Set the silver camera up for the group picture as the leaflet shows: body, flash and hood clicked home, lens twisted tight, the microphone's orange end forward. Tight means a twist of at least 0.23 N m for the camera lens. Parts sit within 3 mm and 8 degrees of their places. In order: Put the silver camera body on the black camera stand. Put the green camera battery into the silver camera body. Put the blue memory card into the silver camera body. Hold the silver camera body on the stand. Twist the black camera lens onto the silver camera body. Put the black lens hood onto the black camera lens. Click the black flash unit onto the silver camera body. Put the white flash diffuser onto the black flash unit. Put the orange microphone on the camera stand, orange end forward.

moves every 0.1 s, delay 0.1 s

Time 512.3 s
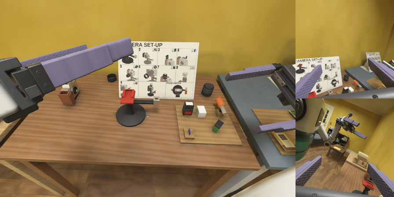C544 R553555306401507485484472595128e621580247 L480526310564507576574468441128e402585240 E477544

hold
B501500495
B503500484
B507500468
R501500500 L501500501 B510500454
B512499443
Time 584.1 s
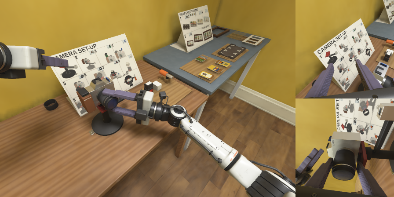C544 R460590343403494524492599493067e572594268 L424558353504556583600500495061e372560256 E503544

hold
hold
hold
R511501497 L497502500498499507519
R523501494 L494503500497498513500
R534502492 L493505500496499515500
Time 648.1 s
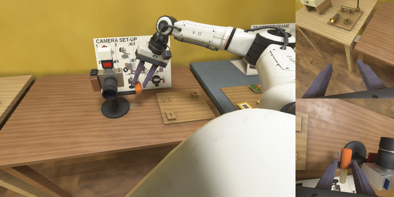C544 R490597376460592495410460486040e579539336 L356591258453574548572500570069e392560153 E456544

R520456502
R519457502e506488497 Le500501500
R515465502
R511474501
R506487501
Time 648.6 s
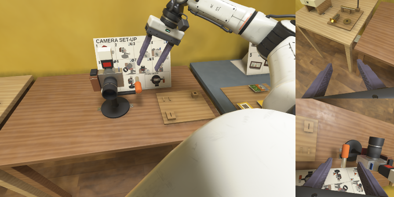C544 R500574377460591496410460486070e583533334 L356591258453574548572500570069e392560153 E456544

hold
hold
hold
R500500500
hold
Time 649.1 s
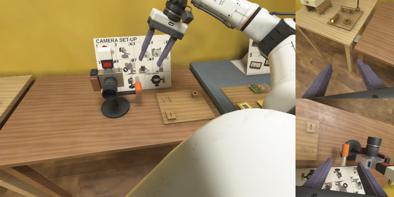C544 R501571377460592495410460486070e583532334 L356591258453574548572500570069e392560153 E456544

hold
hold
hold
hold
hold
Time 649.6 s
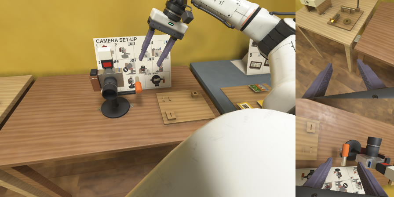C544 R501571377460592495410460486070e583532334 L356591258453574548572500570069e392560153 E456544

done
